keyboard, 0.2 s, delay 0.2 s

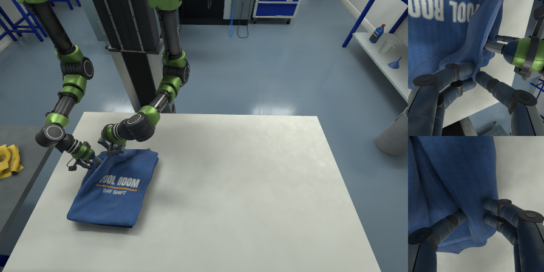R -509 817 417, -5 100 0, -99 -5 11, 19, tips 0 -19 145, 12 18 146, -12 16 147. L -381 686 426, -47 88 5, -88 -47 9, 0, tips 0 8 143, 12 -11 145, -12 -6 145. Base. Camera 1677, 0 81 58, 100 0 0

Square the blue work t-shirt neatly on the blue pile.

R> d1 r1 x13 thumb 0 3 0 index 0 -3 0 middle 0 -3 0
